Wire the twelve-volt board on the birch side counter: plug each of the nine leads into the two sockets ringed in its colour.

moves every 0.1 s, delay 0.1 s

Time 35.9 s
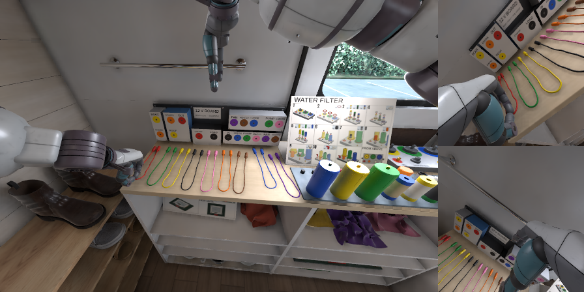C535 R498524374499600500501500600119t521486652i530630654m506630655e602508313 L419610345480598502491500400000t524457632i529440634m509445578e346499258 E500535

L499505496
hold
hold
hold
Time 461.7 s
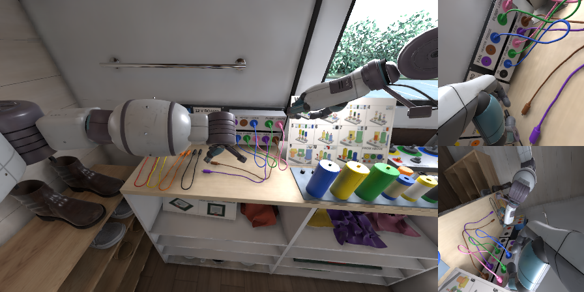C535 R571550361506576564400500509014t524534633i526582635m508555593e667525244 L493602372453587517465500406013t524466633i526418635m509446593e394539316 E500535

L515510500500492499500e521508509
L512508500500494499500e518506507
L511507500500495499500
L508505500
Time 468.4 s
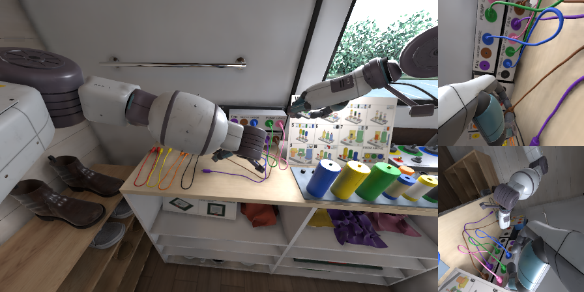C535 R571549361506576564400500509014t524534633i526582635m508555593e667526244 L497599373436572525471507404000t524456632i527427634m509444578e419520323 E500535

L504482501503519493500t503485493i503514492m500500501e461501487
L506484504502518493500t503484492i503516491
L508487506502518493500
L510488507502519493500
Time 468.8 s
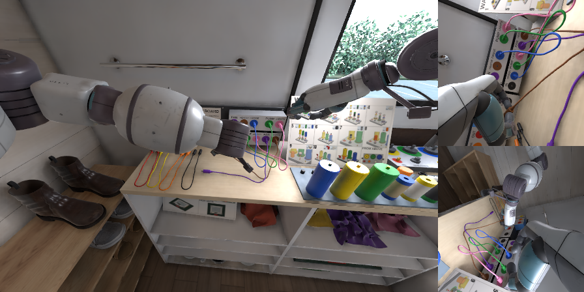C535 R571550361506576564400500509014t524534633i526582635m508555593e667525244 L500592375454577544447515417000t524456632i527427634m509444579e401518317 E500535

L511490508502519492500
L511491509501519492500e472506487
L512493510501519492500e475505488
L514494511501519492500e477505488
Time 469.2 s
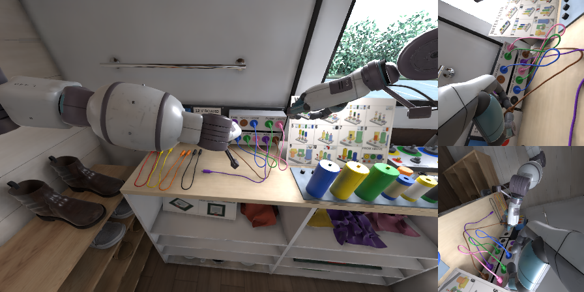C535 R571550361506576564400500509014t524534633i526582635m508555593e667525244 L505588378472579554431522431000t524456632i527427634m509444579e392519313 E500535

L514496512500519492500
L514496513499519492500
L515496513499519492500
L515495514499519491500
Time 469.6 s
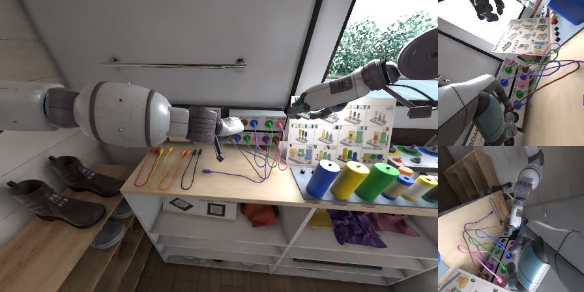C535 R571550361506576564400500509014t524534633i526582635m508555593e667525244 L512586383495581558418530451000t524456632i527427635m509444579e385521309 E500535

L516496514498519492500
Re500500500 L515496514497519492500e503488500
L516496514497520492500e511477502
L516496515497519492500e521467505
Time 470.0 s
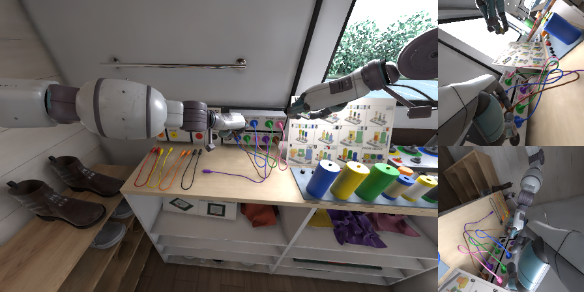C535 R571550361506576564400500509014t524534633i526582635m508555593e667525244 L519585388518582554411538473000t524456632i527427635m509444579e384520308 E500535

L517496515497519492500
L516495515497518493500
L514497514496516495500e541466509
L511497511497513496500e532481508
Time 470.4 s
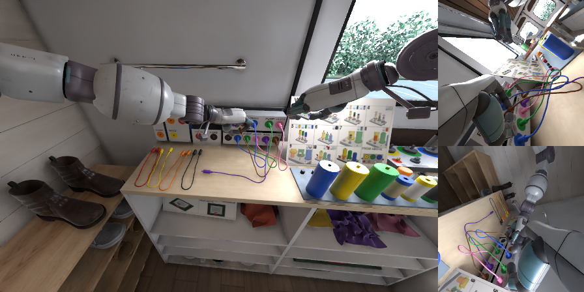C535 R571550361506576564400500509014t524534633i526582635m508555593e667525244 L527583393540581543411546494000t524456632i527427635m509444579e395506311 E500535

L508498507497510497500e522493507
L505498505498506498500e514499506
L504500503499504499500t503486494i503515491e507503504
L502500502499503499500t502490496i502512493m500500499
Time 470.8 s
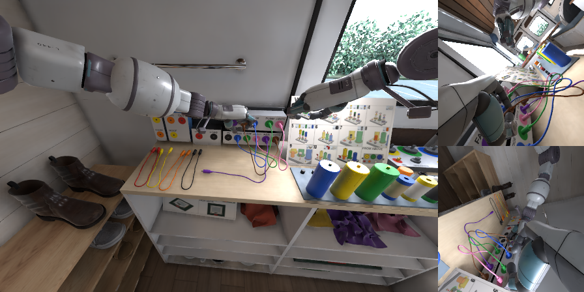C535 R571550361506576564400500509014t524534633i526582635m508555593e667526244 L530582396547581535413549504000t524456632i527427635m509444579e405501314 E500535

Lt502494498i501508496m500499498
L501499500500500500500m500500499
Lt502494498
Lm500500501
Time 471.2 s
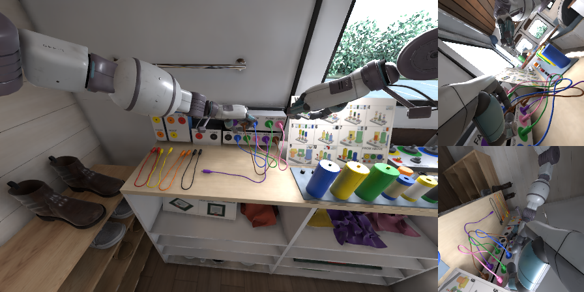C535 R571550361506576564400500509014t524534633i526582635m508555593e667525244 L531582396548581534413550505001t524457633i527428634m509444578e407501314 E500535

hold
L500500501
L500500503502499500500
L500499506505498499500
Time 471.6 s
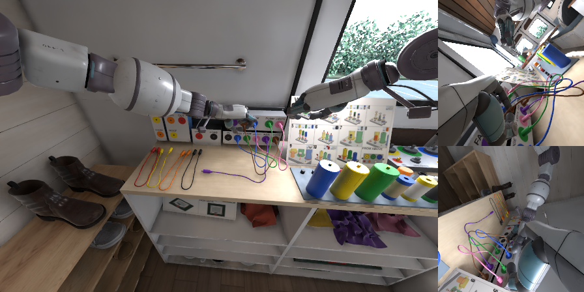C535 R571550361506576564400500509014t524534633i526582635m508555593e667525244 L531582396548581534413550505001t524457633i527428634m509444578e407501314 E500535

L500499508506497499500
L499499509506496499500
L500500507504497500500
L500500506502498500500
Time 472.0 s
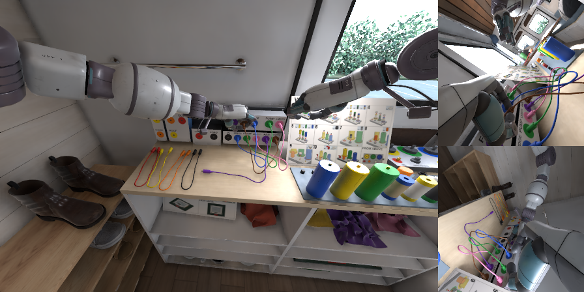C535 R571550361506576564400500509014t524534633i526582635m508555593e667525244 L531581400548577542414550505001t524457633i527428634m509444578e403506315 E500535

L501499506
L501500505
L500500503
hold
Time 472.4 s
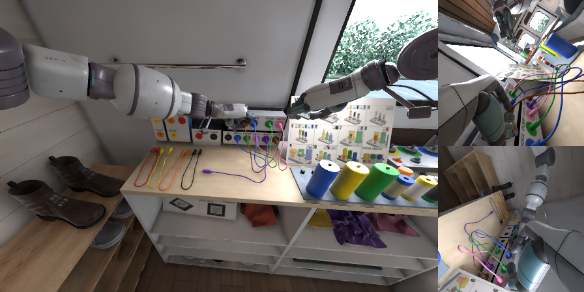C535 R571550361506576564400500509014t524534633i526582635m508555593e667525244 L531581402547577543414550505001t524457633i527428634m509444578e404507315 E500535

hold
hold
hold
L501500503
L501500506
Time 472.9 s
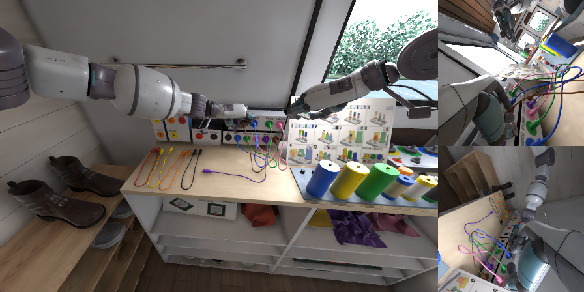C535 R571550361506576564400500509014t524534633i526582635m508555593e667525244 L531581402547577543414550505001t525457633i527428634m509444578e404507315 E500535

hold
Lt499491497i502509495
Lt499489495i502511494
Lt500487494i503512493
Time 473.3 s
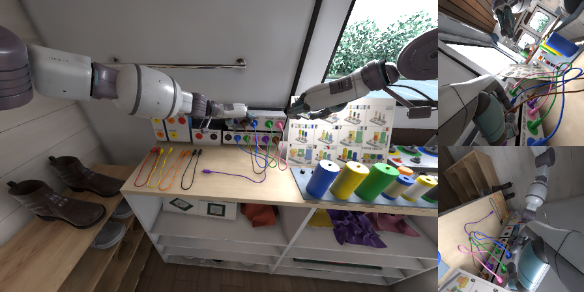C535 R571550361506576564400500509014t524534633i526582635m508555593e667525244 L531581403547577543414550505001t525458634i527428634m509444578e405507316 E500535

Lt501485492i503513492
Lt501483491i503515491
Lt501487493i501511493
Lt500492496i499508496m500500499
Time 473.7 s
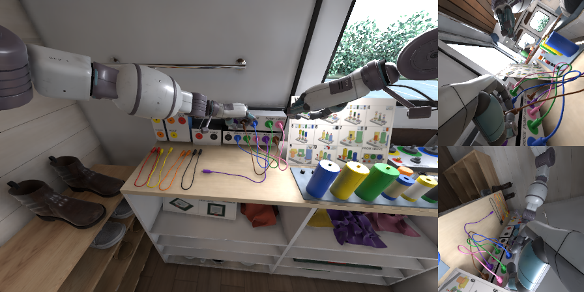C535 R571550361506576564400500509014t524534633i526582635m508555593e667525244 L531581403547577543414550505000t524457634i531429634m509444578e405507316 E500535

Lt501493497i497506496
hold
Lt502492496m500500501
hold
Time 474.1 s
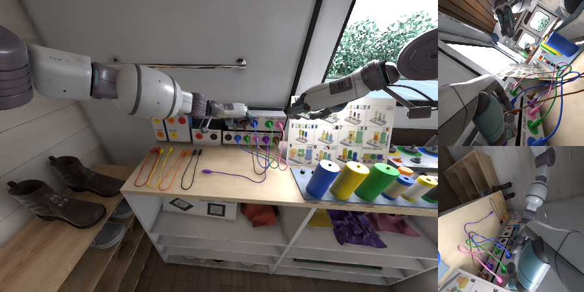C535 R571550361506576564400500509014t524534633i526582635m508555593e667525244 L531581403547577543414550505001t524458634i527429634m509444578e405507316 E500535

hold
L500500496
L499500492
L499500488
